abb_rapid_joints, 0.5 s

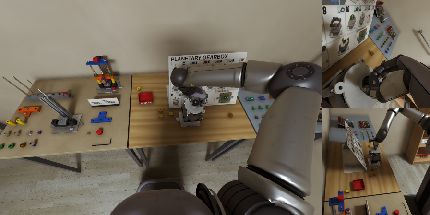R joints 115 36 51 104 86 95 -29, 476 -196 167, 0 0 -100, 1 -100 0, 19, tips 13 23 104, 18 55 105, 4 56 106, -10 49 102. Torso joints 810. Base. Camera 122 -7 670, 55 -4 -83, -7 -100 0
MoveAbsJ [115.1,35.7,50.8,103.6,86.4,95.4,-29.5], vmax, fine, tool0;
g_MoveTo 19.5;
Set_thumb [12.6,23.4,104.0];
Set_index [17.5,55.0,105.2];
Set_middle [3.6,56.0,105.5];
Set_ring [-10.4,49.2,102.3];
Set_torso [809.8];
Set_base [0.0,0.0,0.0];

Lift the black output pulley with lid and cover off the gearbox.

MoveAbsJ [117.3,47.6,44.9,99.0,78.3,91.9,-44.3], vmax, fine, tool0;
g_MoveTo 4.6;
Set_thumb [13.7,37.8,99.4];
Set_index [16.9,45.2,102.4];
Set_middle [3.6,49.6,103.2];
Set_ring [-10.4,49.1,102.3];
